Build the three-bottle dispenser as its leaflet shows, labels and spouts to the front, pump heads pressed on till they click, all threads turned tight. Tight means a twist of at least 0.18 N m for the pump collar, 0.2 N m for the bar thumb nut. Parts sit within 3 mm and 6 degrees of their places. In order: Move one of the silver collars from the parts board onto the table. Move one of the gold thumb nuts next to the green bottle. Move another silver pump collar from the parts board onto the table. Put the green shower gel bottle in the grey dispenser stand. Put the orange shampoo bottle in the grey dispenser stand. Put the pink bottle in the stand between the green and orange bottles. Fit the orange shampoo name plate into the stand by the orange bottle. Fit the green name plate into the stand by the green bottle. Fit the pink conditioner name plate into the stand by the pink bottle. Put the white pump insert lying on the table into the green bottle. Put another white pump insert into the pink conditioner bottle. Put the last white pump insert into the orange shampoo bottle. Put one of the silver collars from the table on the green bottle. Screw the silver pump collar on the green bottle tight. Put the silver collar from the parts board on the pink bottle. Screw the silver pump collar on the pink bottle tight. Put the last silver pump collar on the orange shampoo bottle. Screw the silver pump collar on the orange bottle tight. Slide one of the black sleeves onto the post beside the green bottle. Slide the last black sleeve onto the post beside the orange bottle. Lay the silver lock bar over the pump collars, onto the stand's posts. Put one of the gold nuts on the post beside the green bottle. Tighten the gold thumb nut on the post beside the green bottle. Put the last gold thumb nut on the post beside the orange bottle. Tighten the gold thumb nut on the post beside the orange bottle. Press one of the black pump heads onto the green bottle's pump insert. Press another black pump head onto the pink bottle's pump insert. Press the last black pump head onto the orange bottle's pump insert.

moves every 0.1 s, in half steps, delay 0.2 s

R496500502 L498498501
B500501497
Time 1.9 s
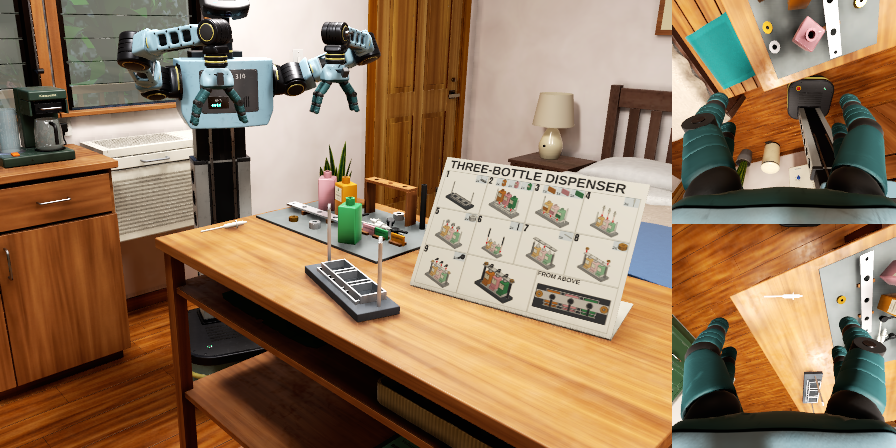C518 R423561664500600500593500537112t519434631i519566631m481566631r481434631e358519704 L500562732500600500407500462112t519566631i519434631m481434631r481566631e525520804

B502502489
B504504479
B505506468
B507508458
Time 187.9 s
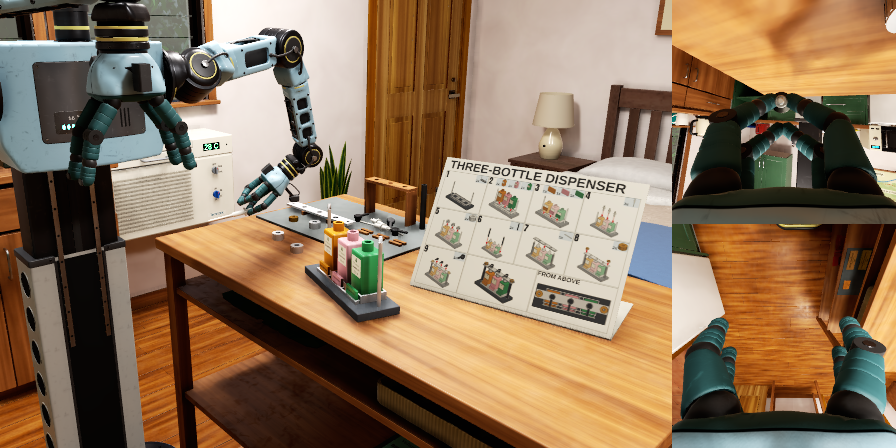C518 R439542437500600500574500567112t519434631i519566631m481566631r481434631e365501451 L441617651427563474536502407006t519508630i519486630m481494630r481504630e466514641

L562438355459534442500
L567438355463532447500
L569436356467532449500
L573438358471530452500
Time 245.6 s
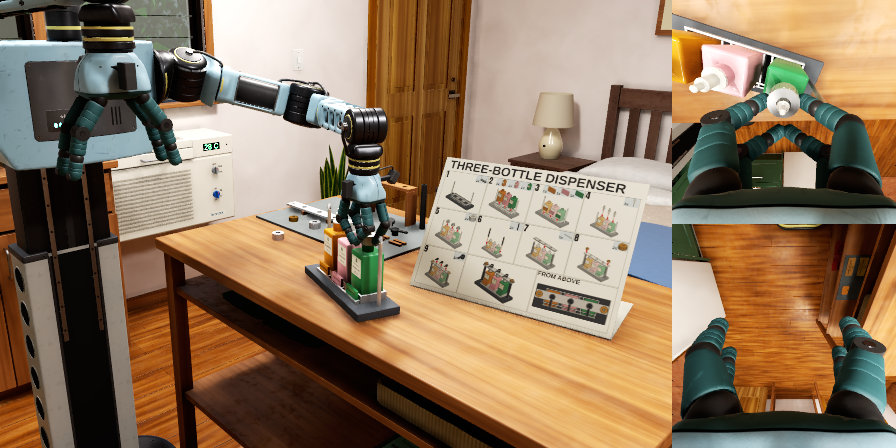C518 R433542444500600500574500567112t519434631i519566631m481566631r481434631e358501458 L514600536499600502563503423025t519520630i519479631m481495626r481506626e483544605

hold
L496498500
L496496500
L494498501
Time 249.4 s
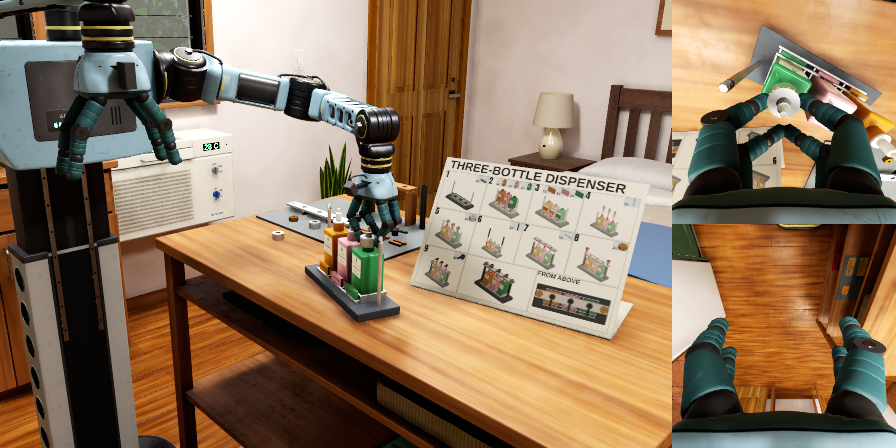C518 R433542444500600500574500567112t519434631i519566631m481566631r481434631e358501458 L521601543500600500428500570024t519520630i519480631m481496626r481505626e483541610

hold
hold
Lt499477490i501537480m500521486r500478486
Lt500492498i500514496m500508496r500492496
Lt500501500i500499500m500499500r500501500
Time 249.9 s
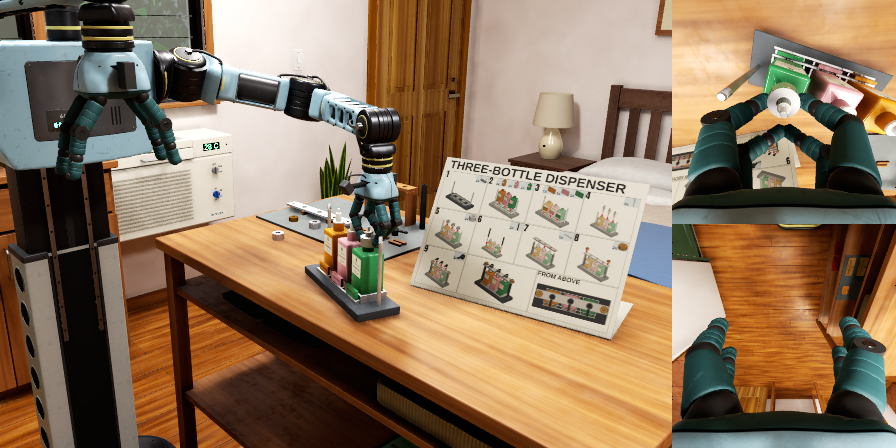C518 R433542444500600500574500567112t519434631i519566631m481566631r481434631e358501458 L521601542500600499436501577024t519520630i519480631m481496626r481505626e483541610

Lt500503500i500497500m500497500r500503500
Lt500505500i500495500m500495500r500505500
Lt500508500i500493500m500485503r500514503
Lm500483503r500516503
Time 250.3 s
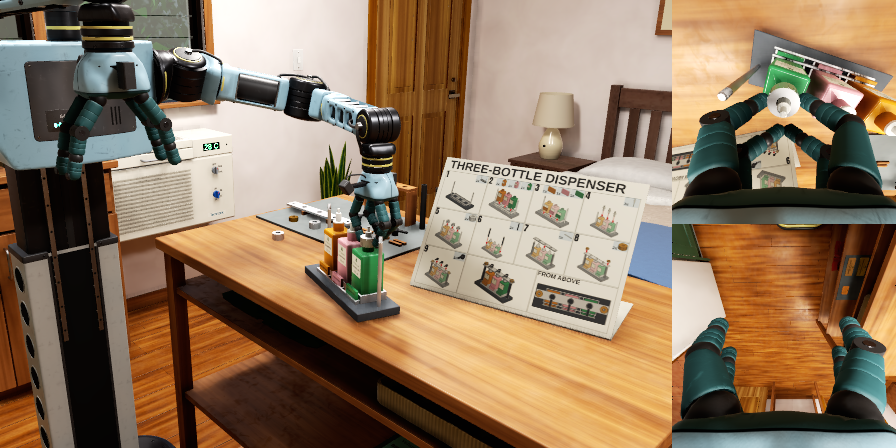C518 R433542444500600500574500567112t519434631i519566631m481566631r481434631e358501458 L521601542500600499436501577029t519522631i519477631m481493627r481508627e483541610

L496498500t500503500i500498500m500485503r500514503
Lt500499500i500501500m500491502r500509502
Lm500495501
L496498500500494500500i500501500m500497501r500503501
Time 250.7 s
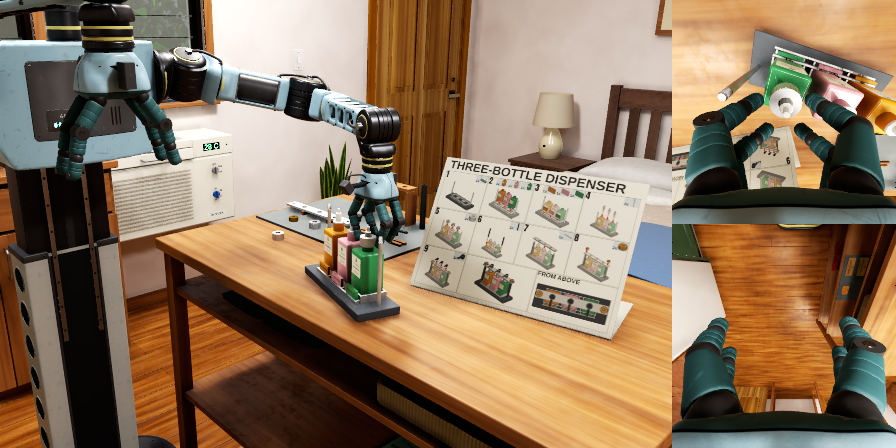C518 R433542444500600500574500567112t519434631i519566631m481566631r481434631e358501458 L521601542500600499436501577042t519529631i519471631m481478629r481522630e483541610

L491496505501454502500
L484492508501410502500
L479492511502374499500
L474494511502358499500
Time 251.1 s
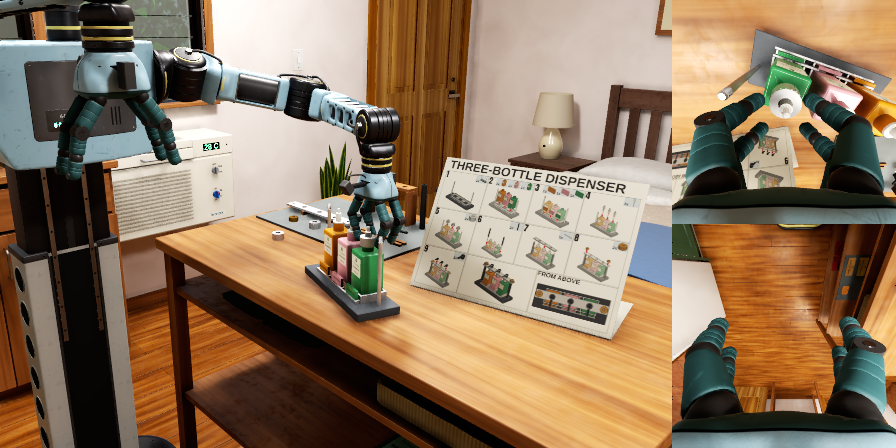C518 R433542444500600500574500567112t519434631i519566631m481566631r481434631e358501458 L521601542500600499432500573039t519528631i519473631m481474631r481526631e483541610

L473496505500350500500
L473498500500348500500e500494504
L473500496500348500500e500500500
L475498491500348500500e502500495
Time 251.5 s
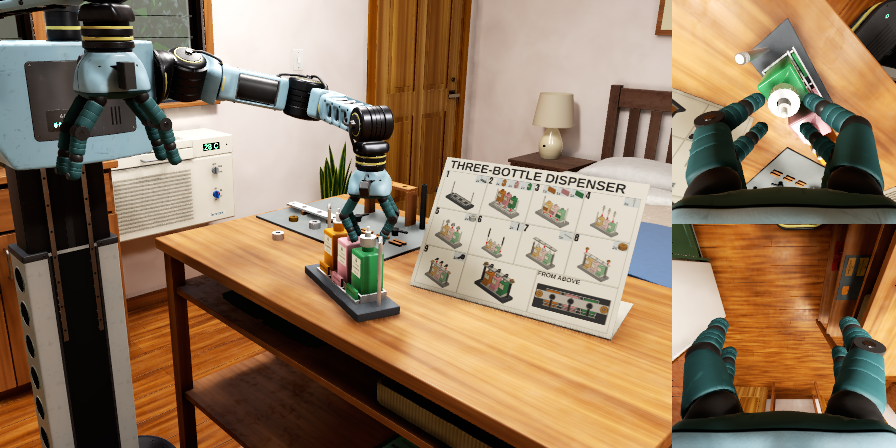C518 R433542444500600500574500567112t519434631i519566631m481566631r481434631e358501458 L518600544500600500400500509039t519527631i519473631m481473631r481527631e483541612

L477498487500348500500
L480498483500348500500
L484498479500348500500
L490498476499348498500
